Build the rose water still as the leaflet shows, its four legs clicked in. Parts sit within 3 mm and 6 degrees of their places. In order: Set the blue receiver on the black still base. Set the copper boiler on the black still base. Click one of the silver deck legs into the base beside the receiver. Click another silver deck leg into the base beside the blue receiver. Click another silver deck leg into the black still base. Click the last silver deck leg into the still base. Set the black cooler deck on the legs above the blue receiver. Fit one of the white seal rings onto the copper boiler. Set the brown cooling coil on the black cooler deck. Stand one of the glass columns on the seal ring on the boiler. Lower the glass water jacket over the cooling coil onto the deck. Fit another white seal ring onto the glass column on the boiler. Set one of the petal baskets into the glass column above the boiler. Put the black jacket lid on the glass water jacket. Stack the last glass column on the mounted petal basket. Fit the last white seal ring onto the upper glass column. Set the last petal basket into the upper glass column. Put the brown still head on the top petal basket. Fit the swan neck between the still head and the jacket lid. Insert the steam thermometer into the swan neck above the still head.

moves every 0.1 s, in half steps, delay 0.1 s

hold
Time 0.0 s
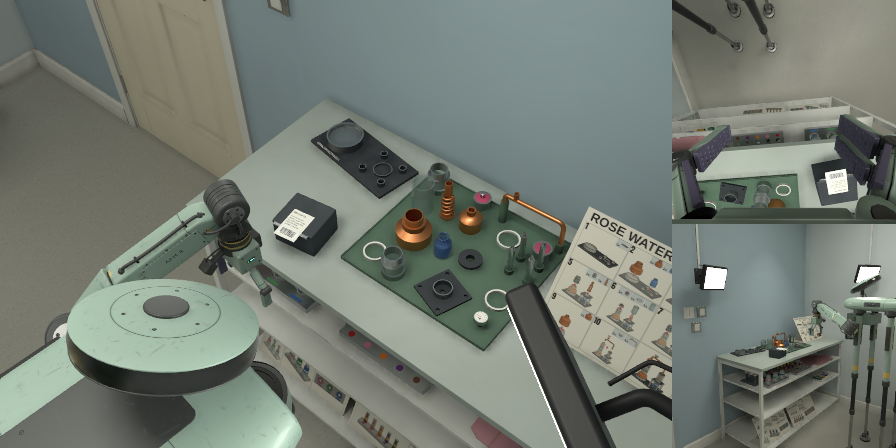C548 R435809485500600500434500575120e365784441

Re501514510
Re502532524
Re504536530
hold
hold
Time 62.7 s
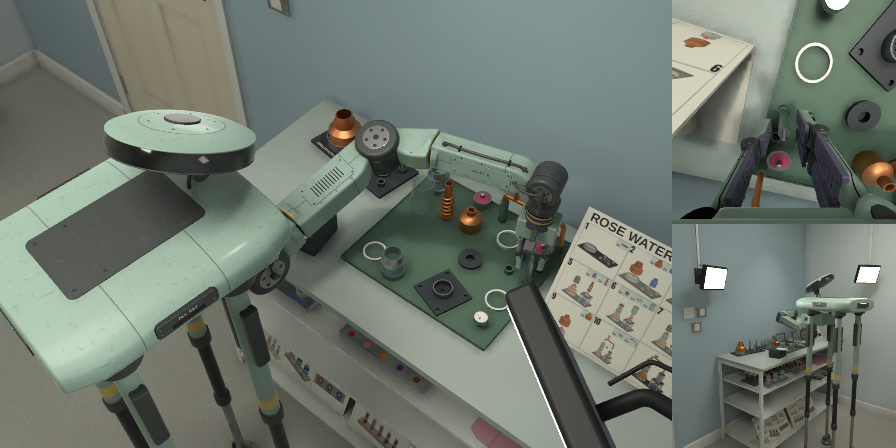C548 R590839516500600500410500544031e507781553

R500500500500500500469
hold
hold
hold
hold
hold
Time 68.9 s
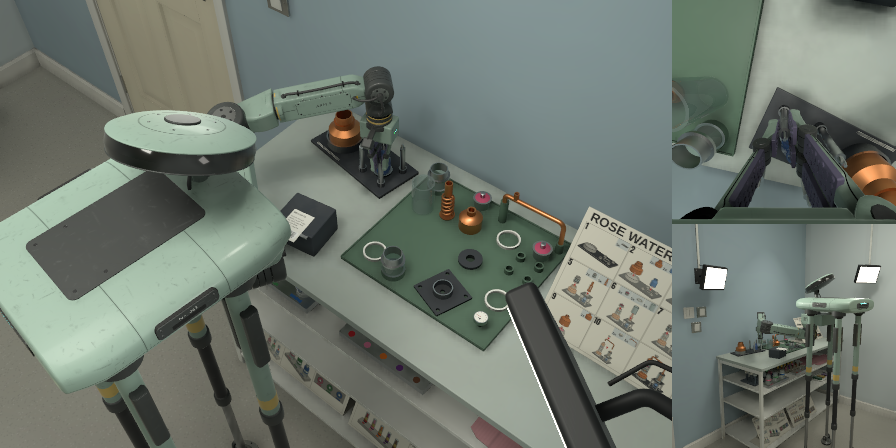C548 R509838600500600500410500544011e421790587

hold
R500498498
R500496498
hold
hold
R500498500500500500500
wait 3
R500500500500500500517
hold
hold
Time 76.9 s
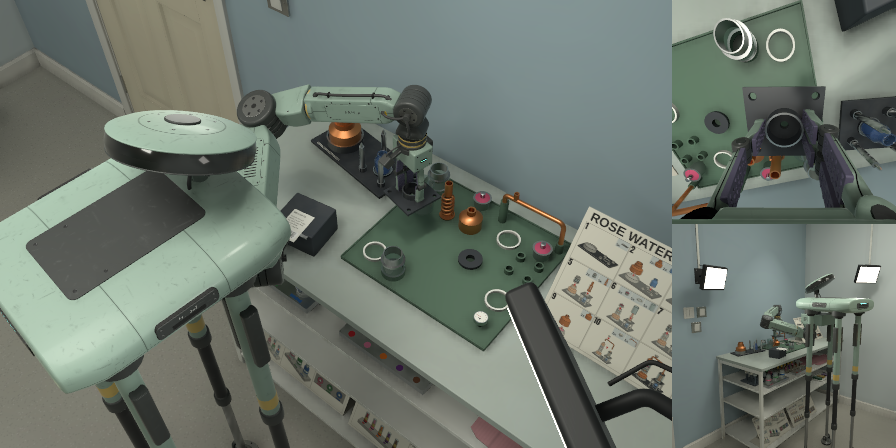C548 R525823564500600499447501585045e440781586

R470498600502494500500
R472500598500494500500
R473498602e476506500
R472498598502496500500e482502499
R472498598502496500500e484504499
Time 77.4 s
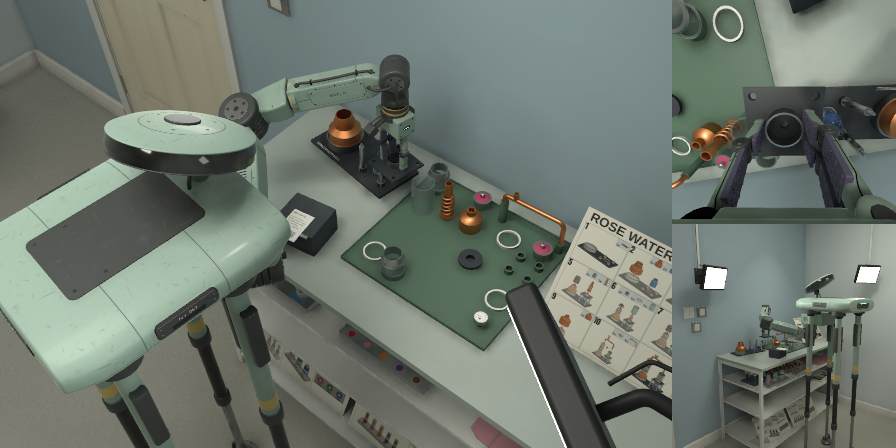C548 R517822594500600499443501582045e429783586

R474504592502496500500
R479510578
R487518549502498500500
R493524522
R498518506
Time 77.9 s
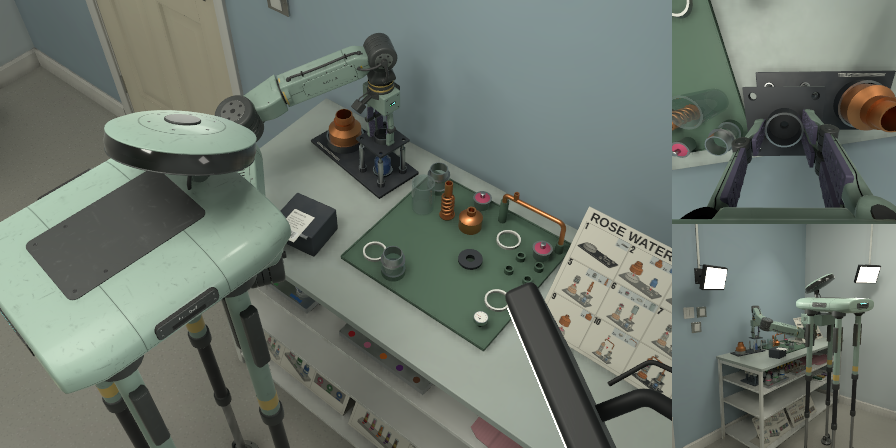C548 R511824613500600500440501580045e428786587

hold
hold
R502498500
hold
R502500498
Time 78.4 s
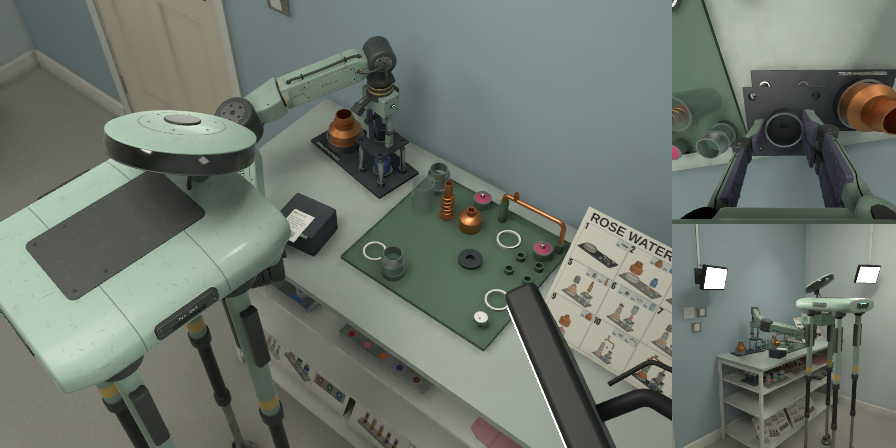C548 R511827614500600500440500580045e427787587

R500502496
R500506498
R500508500
R500508500
R500508500
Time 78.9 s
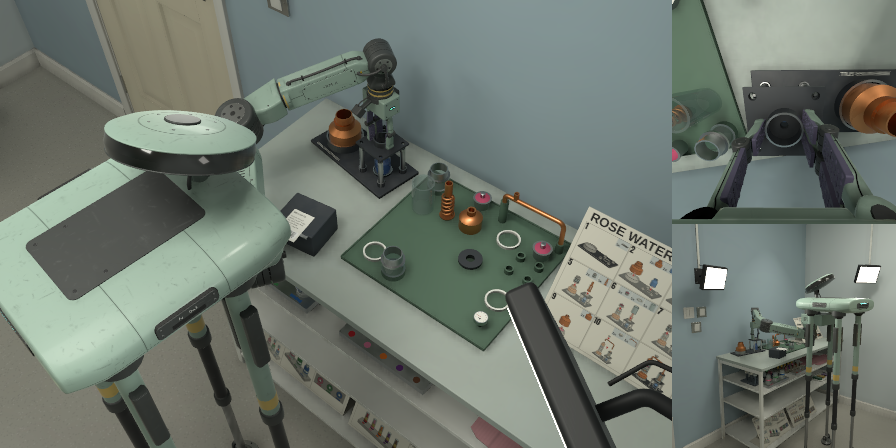C548 R511828614500600500440500580045e427788587

R500510500
R500510500e500498500
R500510500
R500508500
R500506500
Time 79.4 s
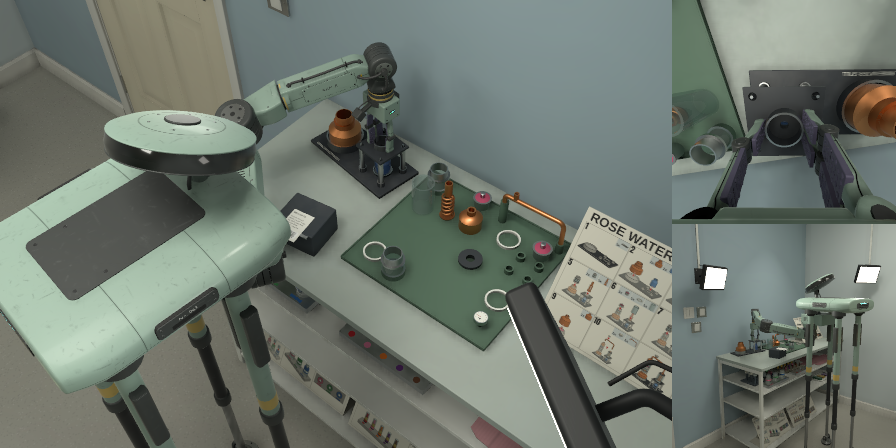C548 R511831614500600500440500580045e426789587

R500500500
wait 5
R500500500500500500514
hold
hold
hold
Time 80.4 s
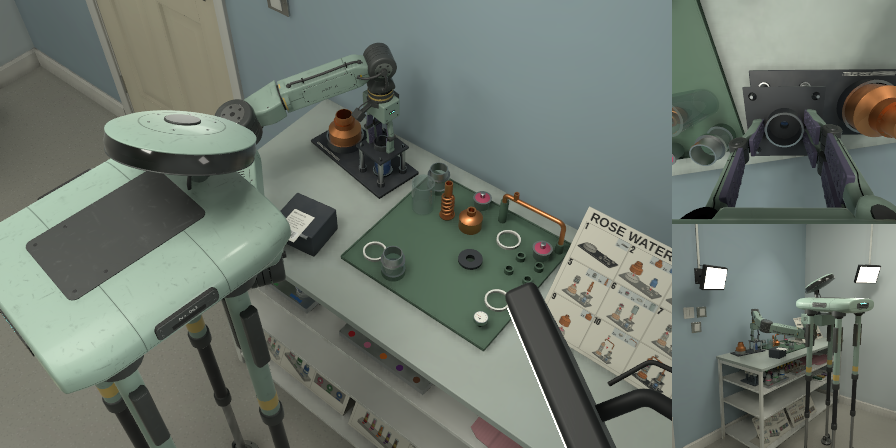C548 R511831614500600500440500580054e426789587

hold
hold
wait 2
R500478500500500500514
R504456496
R516448471
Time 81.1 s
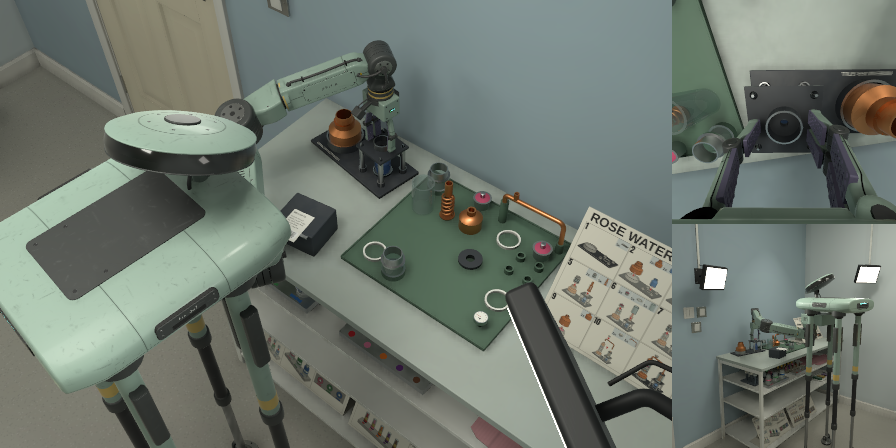C548 R511828614501600500440500580062e427789587

R530456444e522470495
R541480421e524478496
R548502411e532490500
R552516406e538496502
R552518404
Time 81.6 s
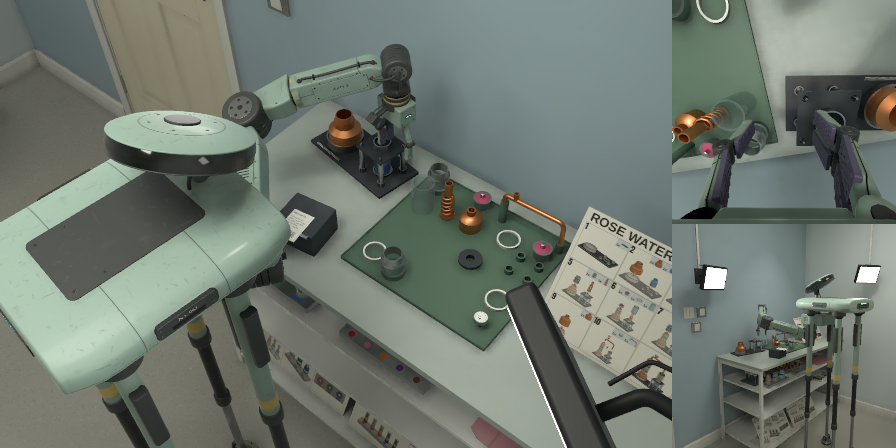C548 R522822593500600501440500580074e435783587

R552518402
R552518404e552498499
R552518404498500500500e558496496
R550516407e562492492
R550518405
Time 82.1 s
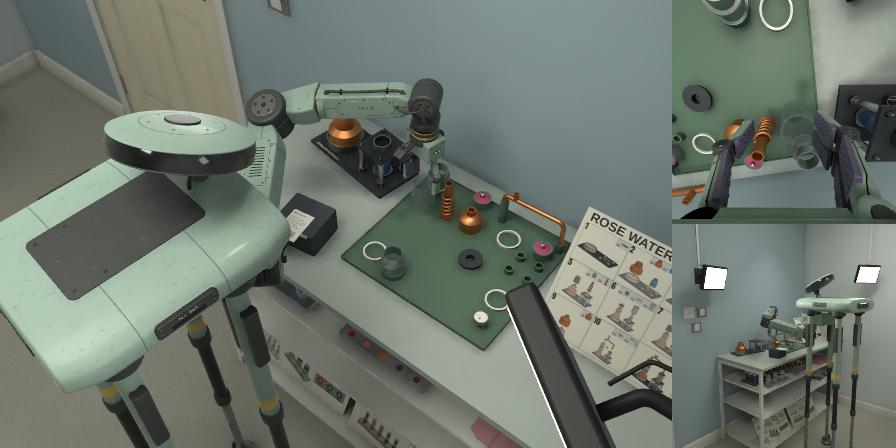C548 R535827569500600500440500580074e446782586

R550518405
R552518402e573498483
R552518406e575494477
R550516407e576496473
R552518404e578500469
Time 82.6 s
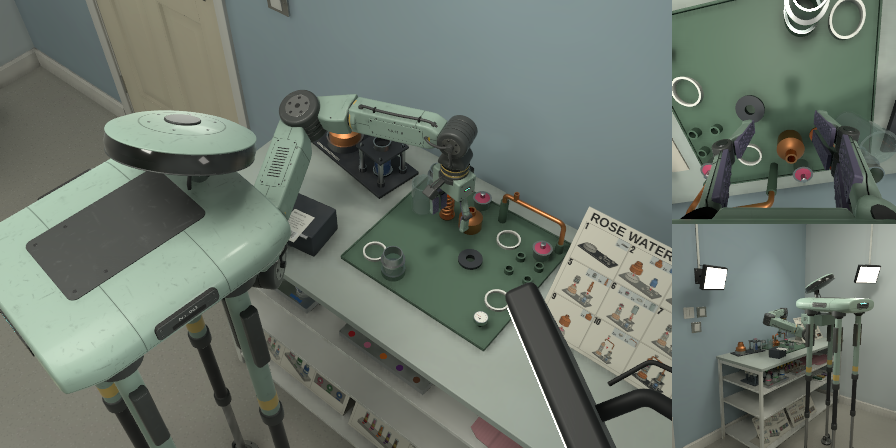C548 R550832540500600500440500580074e470781580

R552518404e578502465
R550518407e577502459
R550518407e577504455
R550522409e575508451
R546534413e569514451
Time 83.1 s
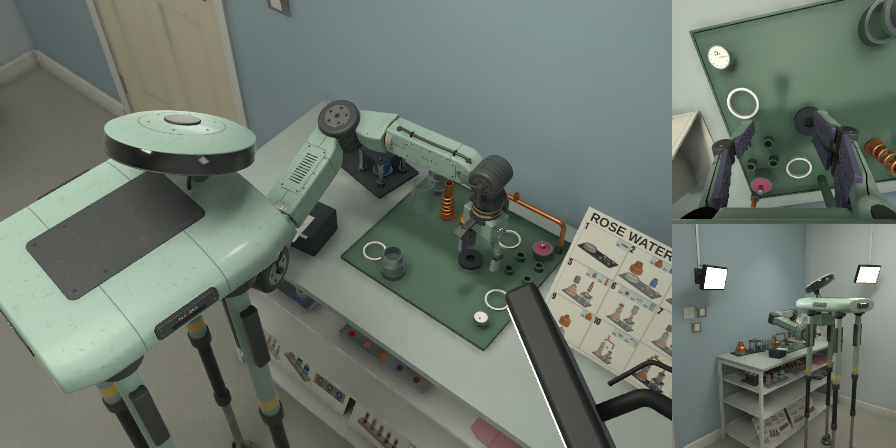C548 R564837514500600500440500580074e492781568

R539544427e557520458
R525546452e538522473
R512542475e519520489
R503526492
R502508500
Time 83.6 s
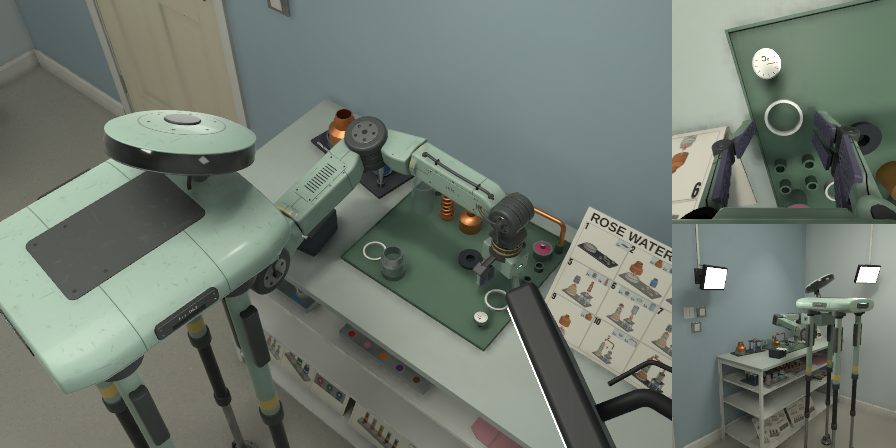C548 R570848503500600500440500580074e502786561

hold
hold
R500516500
R500530500
R500534500
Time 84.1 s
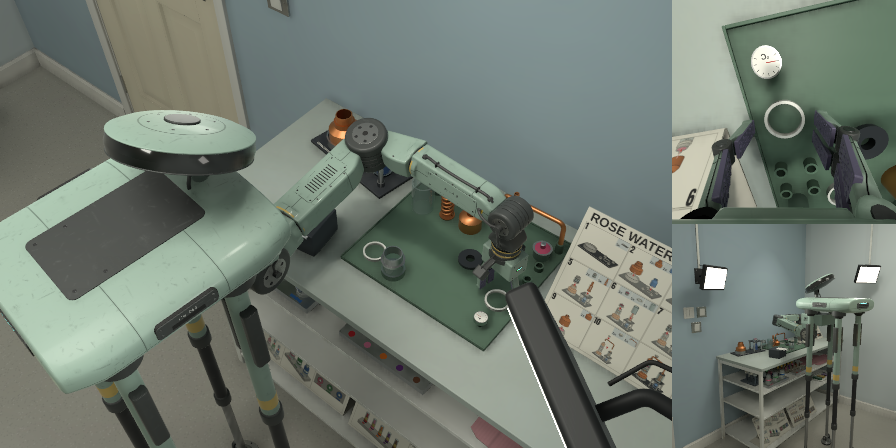C548 R571851503500600500440500580074e502788562

R500528500
R500516500
hold
hold
R500502500500500500474
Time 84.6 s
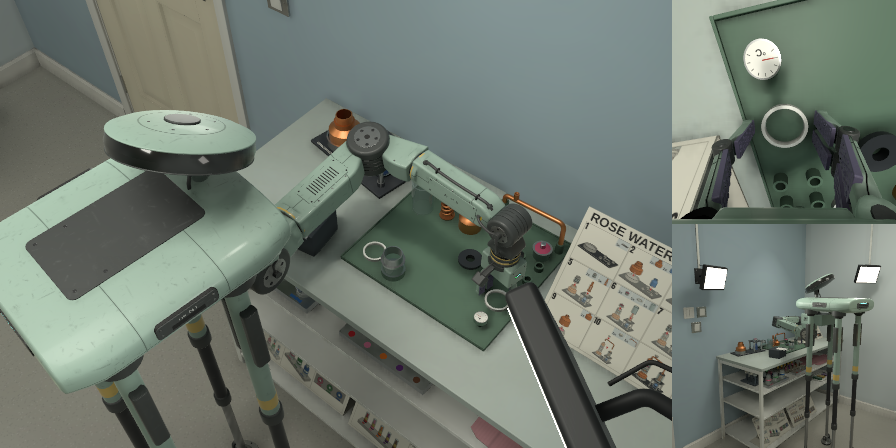C548 R571855503500600500440500580074e502790562

hold
hold
hold
hold
hold
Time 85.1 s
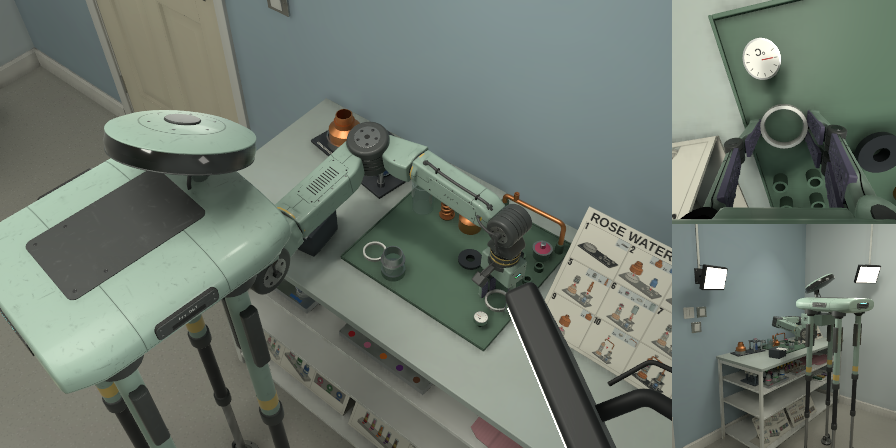C548 R571855503500600500440500580057e502790562

hold
hold
R500490502
R498474502
R485460513e483474509
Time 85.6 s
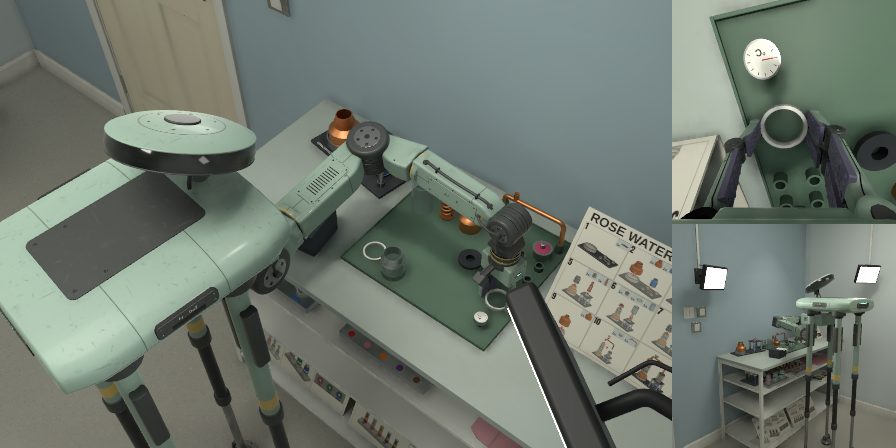C548 R570853503500600500440500580056e502789562

R466452530e464470524
R447454550e443474542
R432464563e427480551
R424476571e415484554
R421482573e409490552
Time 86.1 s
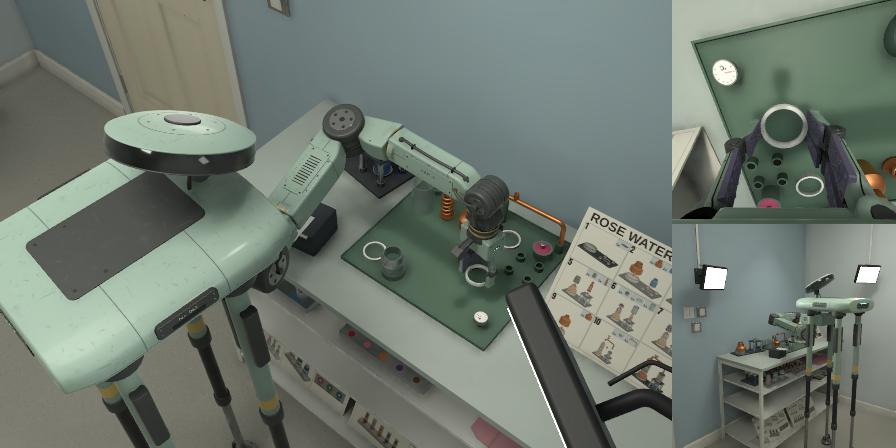C548 R556842517501600500440501580056e485783574

R421482575e405494548
R423484573e404498540
R421484577e398502537
R425484579e402504528
R429484581e401504522
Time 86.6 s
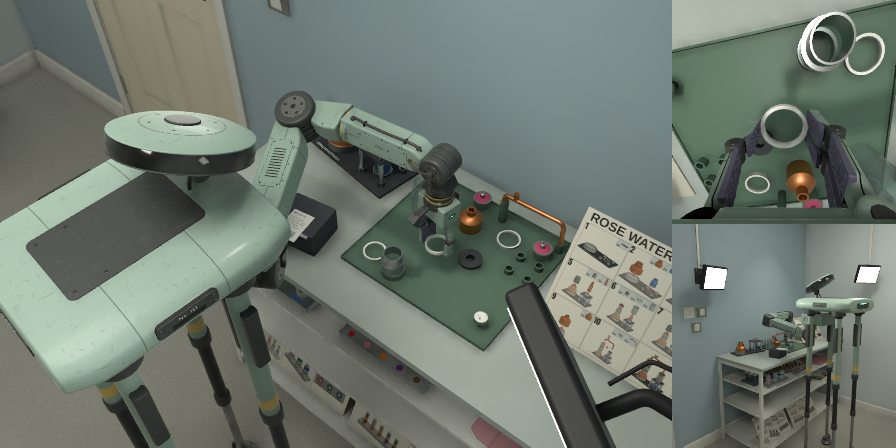C548 R535837537501600500440501580056e457782585

R431484581e403508516
R433484585e404510510
R438484588e410510504
R440484590e414510500
R442484592e422510495
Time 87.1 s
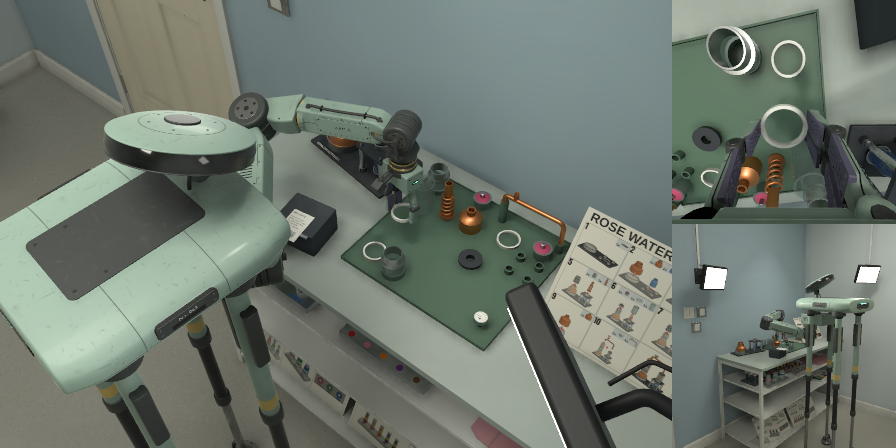C548 R519833558501600499440501580056e436784587

R446484594e431510492
R450484593e441504490
R454484595e445478482
R456482599e453474481
R460482599e467490488
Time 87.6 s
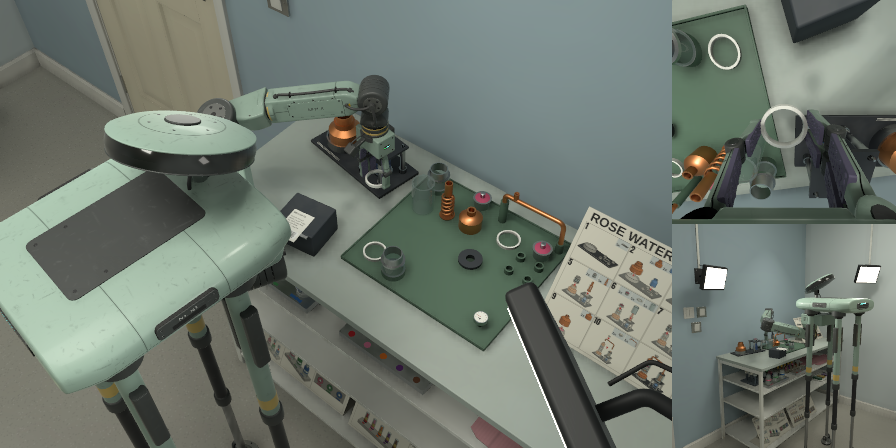C548 R504828586500600499440501580056e415784584

R460484601e478502493
R466486600e488504497
R468484600e498500500
R473482604e510498503
R475484602e516498505
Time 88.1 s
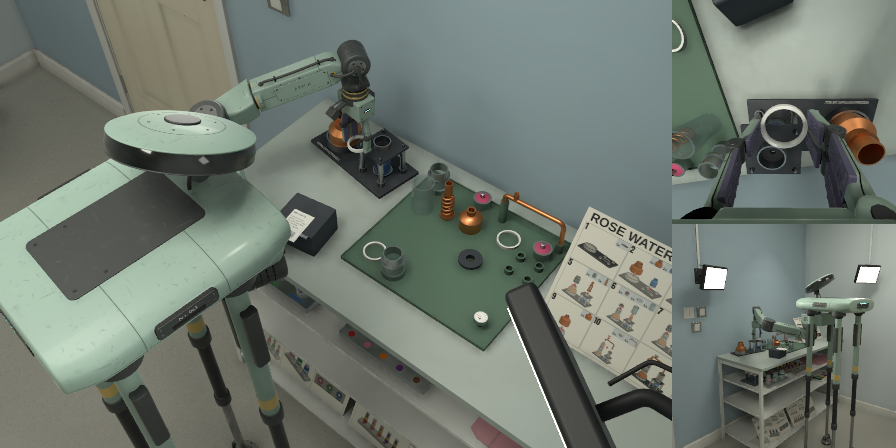C548 R494824614500600499440501580056e412784583

R477486604e524498506
R475488606e531498508
R478498598e537498510
R482514589
R486528565
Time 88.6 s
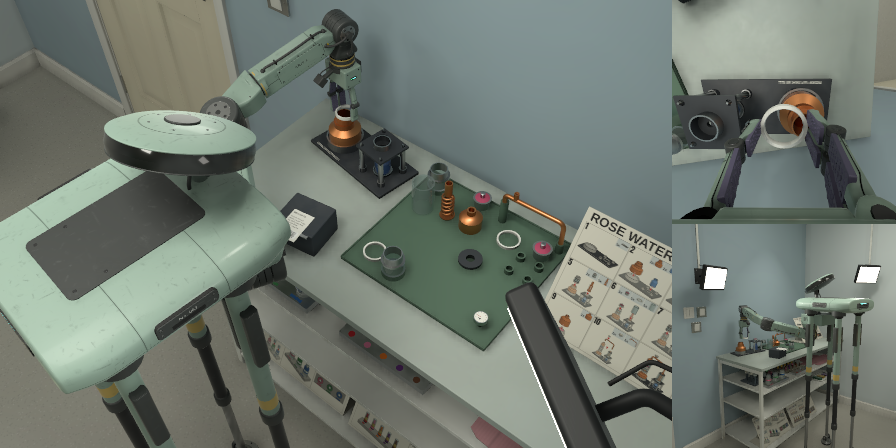C548 R488822641500600499440501580056e421785585

R494536536
R501530512
hold
hold
R502500500
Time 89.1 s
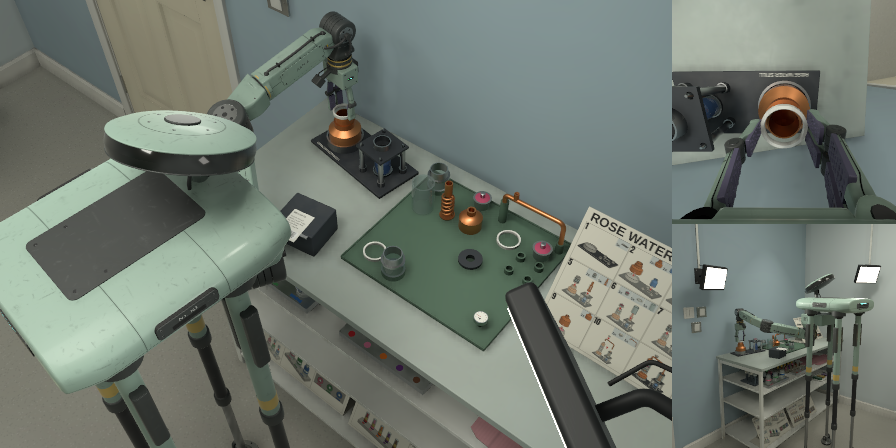C548 R487828645500600500440500580056e422788586

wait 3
R500502500
R500506500
R500508500
R500510500
R498510500
